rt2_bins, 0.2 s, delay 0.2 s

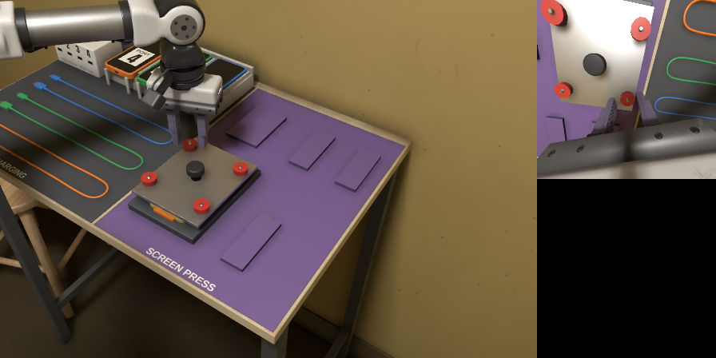R 755 75 912, 0 1 -100, -31 95 1, 36. Base. Camera 217 -361 1471, 64 33 -69, 48 -87 3

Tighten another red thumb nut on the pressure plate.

0 108 110 131 126 127 206 172 128 128 128
